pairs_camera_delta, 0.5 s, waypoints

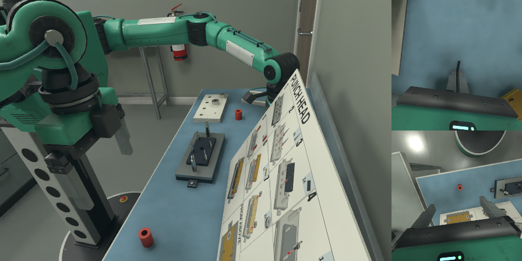R -140 65 382, 13 83 54, 25 -55 79, 110. L 251 10 747, 13 83 54, -1 -54 84, 4. Base. Camera 454, -13 -83 -54

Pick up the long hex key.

R: position x=+5 y=-5 z=+8 rotation rx=-1.0 ry=-2.5 rz=-1.5 grip=-40 | L: position x=-7 y=-23 z=-12 rotation rx=-0.9 ry=-8.8 rz=-8.1 grip=-4 | base forward=+0 left=+0 turn_left=+0.0
